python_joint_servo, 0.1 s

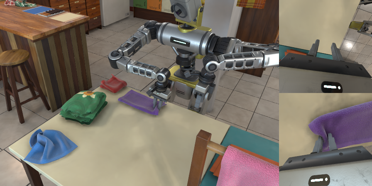R joints 71 12 -93 108 -109 96 93, 316 3 856, 1 -11 -99, 6 -99 11, 19. L joints 128 66 -123 129 -75 78 -29, 334 239 1001, 1 -9 -100, -100 -6 0, 40. Torso joints 414. Base. Camera 1223 538 1659, -67 -48 -56, -59 81 1
right.servo_j([1.244, 0.204, -1.616, 1.886, -1.910, 1.672, 1.631])
right.gripper.move(0.019)
left.servo_j([2.231, 1.160, -2.155, 2.253, -1.313, 1.361, -0.510])
left.gripper.move(0.040)
torso.move(0.414)
base.move(0.000, 0.000, 0.000)

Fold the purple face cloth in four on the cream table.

right.servo_j([1.240, 0.224, -1.616, 1.899, -1.911, 1.663, 1.624])
right.gripper.move(0.015)
left.servo_j([2.231, 1.159, -2.154, 2.253, -1.312, 1.362, -0.510])
